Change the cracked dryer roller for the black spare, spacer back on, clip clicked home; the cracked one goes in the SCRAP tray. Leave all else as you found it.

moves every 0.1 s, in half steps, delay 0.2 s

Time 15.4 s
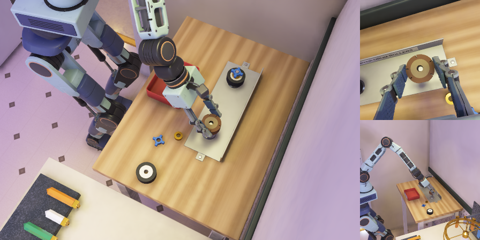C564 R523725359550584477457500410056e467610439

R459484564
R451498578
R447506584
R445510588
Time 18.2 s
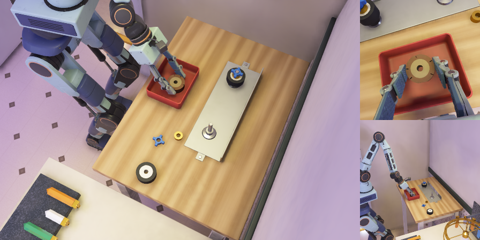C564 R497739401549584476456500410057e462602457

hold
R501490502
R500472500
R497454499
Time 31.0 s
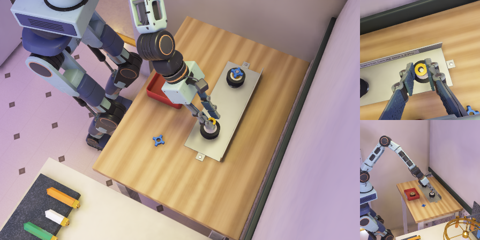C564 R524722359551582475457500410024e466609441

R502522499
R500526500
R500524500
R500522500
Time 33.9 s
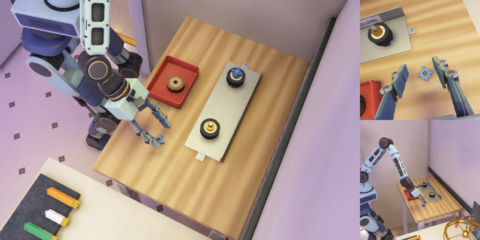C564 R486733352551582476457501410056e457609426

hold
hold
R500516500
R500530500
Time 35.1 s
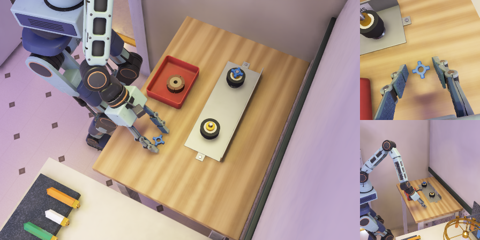C564 R486741352551583476457500410056e460613422

R500500500500500500460
R500500500500500500460
R500500500500500500462
hold
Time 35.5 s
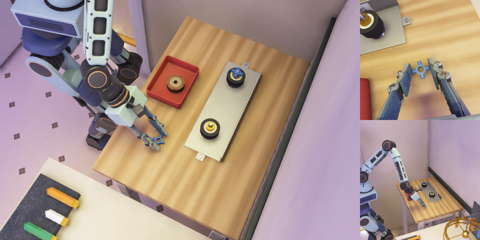C564 R486741352551583475457500410037e460613422

hold
hold
R500498500
R503482501
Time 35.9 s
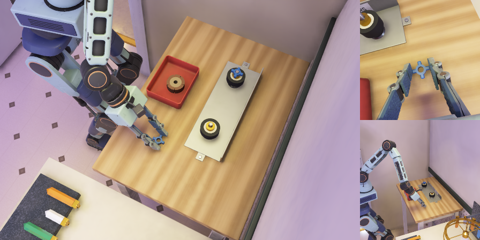C564 R486741352551583475457500410036e460613422

R507462501e493480524
R528446506
R553440510
R573446513
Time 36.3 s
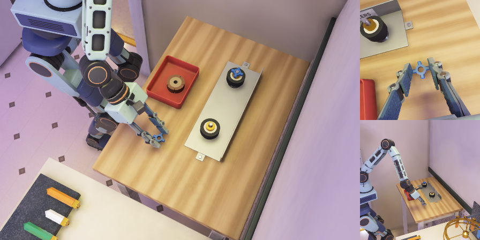C564 R489733353551582475457500410036e458609427

R587456515
R594464516
R595470517
R585478516499500498500
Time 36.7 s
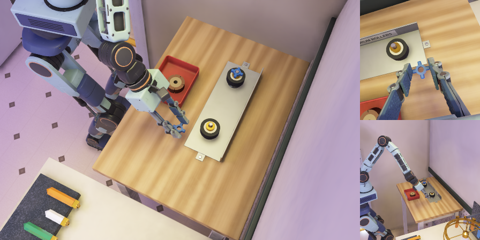C564 R504724356550583476457500410036e458606435

R575488513
R552502509
R528516506
R511512503
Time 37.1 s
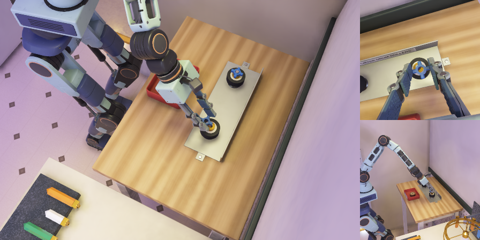C564 R521720359551583476457500410036e463607440

hold
hold
hold
R499508498
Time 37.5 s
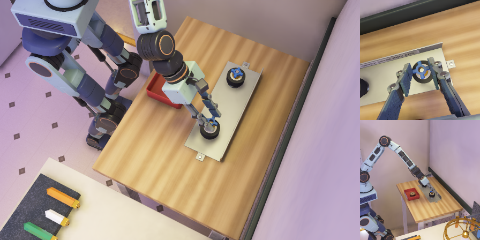C564 R524722359551582475457500410036e465608440

R501516497
R502522499
R500522500
R500522500e513512495
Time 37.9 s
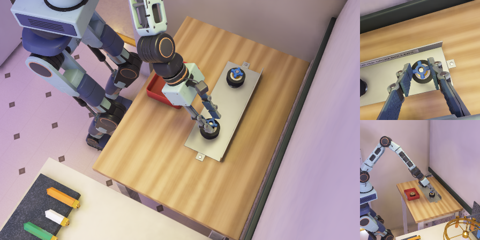C564 R524725359551583476457500410036e466610439

R500522500
R500530500
R500538500
R500542500
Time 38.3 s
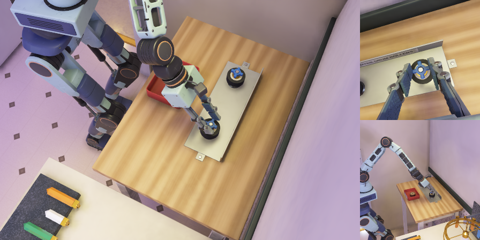C564 R524726359552581475457500410036e467611438

R500544500
R500542500
R500544500
hold
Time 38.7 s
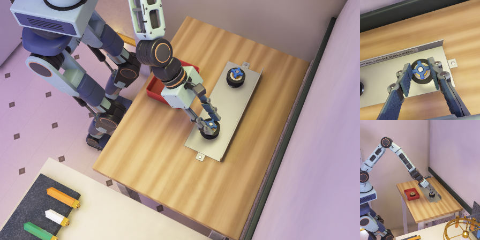C564 R524728359553581475457500410036e467611437

hold
R500528500
R500516500
R500506500
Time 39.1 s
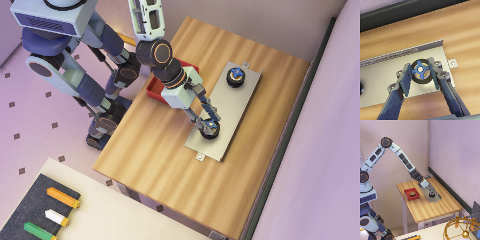C564 R524728359553581475457500410036e467611437

R500496500
R500494500
hold
hold
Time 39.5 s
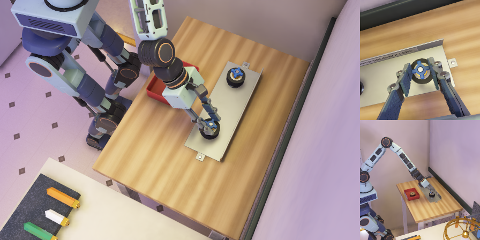C564 R524728359551583476457500410036e467611438

R500494500500500500540
R500494500500500500540
R498496501500500500540
R498502501500500500534
hold
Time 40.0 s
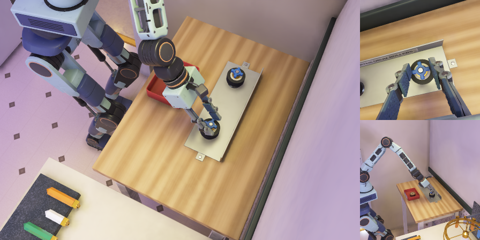C564 R524727359551582475457500410046e467611438

hold
hold
hold
R500492500
R500474500
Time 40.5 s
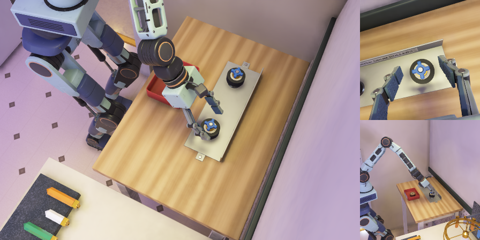C564 R524727359551582475457500410080e467611438

R493452504
R482436509
R464430517
R448434525
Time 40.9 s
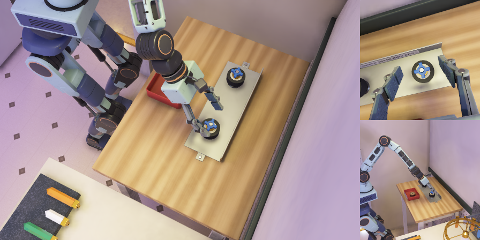C564 R522718360551582475457500410080e462606442

R439442530
R435446530
R443458526
R459470517501500502500
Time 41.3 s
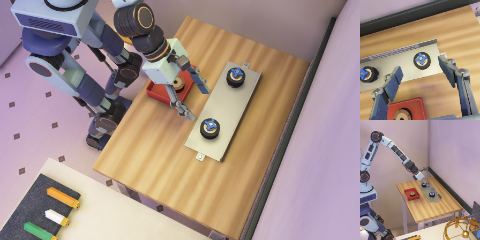C564 R509704366551582475457500410079e448595450

R476484510
hold
hold
hold
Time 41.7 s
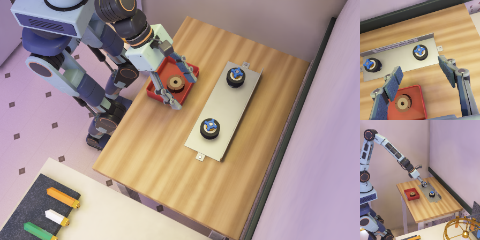C564 R503700369551582475457500410079e440592453

hold
hold
R500500500
hold
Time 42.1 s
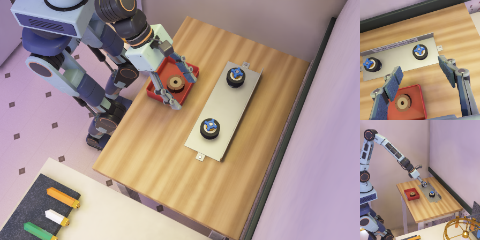C564 R504700369551583475457500410079e440592452

hold
hold
hold
hold
